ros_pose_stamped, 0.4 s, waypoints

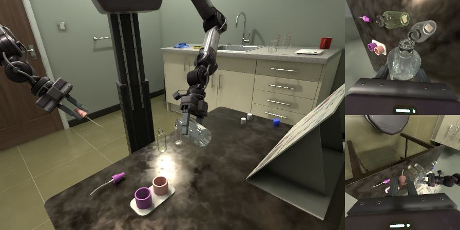R 281 -275 177, 24 65 -72, -38 75 54, 21. L 453 57 85, 46 -42 -78, -24 79 -57, 63. Base. Camera 978 -237 436, -83 36 -42, 42 91 -6
right_pose: {position: {x: 0.2815, y: -0.2752, z: 0.1765}, orientation: {x: -0.146, y: 0.917, z: 0.325, w: 0.181}}
right_gripper: {position: 0.0215}
left_pose: {position: {x: 0.4530, y: 0.0569, z: 0.0854}, orientation: {x: -0.186, y: 0.925, z: -0.266, w: 0.195}}
left_gripper: {position: 0.0633}
base: {forward: 0.0000, left: 0.0000, turn_left: 0.000}

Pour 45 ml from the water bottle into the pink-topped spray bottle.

right_pose: {position: {x: 0.2813, y: -0.2752, z: 0.1766}, orientation: {x: -0.146, y: 0.917, z: 0.325, w: 0.181}}
right_gripper: {position: 0.0125}
left_pose: {position: {x: 0.4531, y: 0.0570, z: 0.0908}, orientation: {x: -0.178, y: 0.921, z: -0.267, w: 0.221}}
left_gripper: {position: 0.0534}
